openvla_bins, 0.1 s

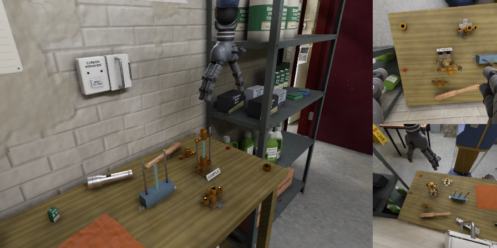R 138 -123 839, 3 92 39, -82 25 -52, 152, tips 0 -92 177, 15 90 178, -15 90 178. Base. Camera 1415, -3 -92 -39

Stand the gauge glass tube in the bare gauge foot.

128 128 128 128 128 128 255 128 128 128 128 128 128 128 128 128 125 137 139
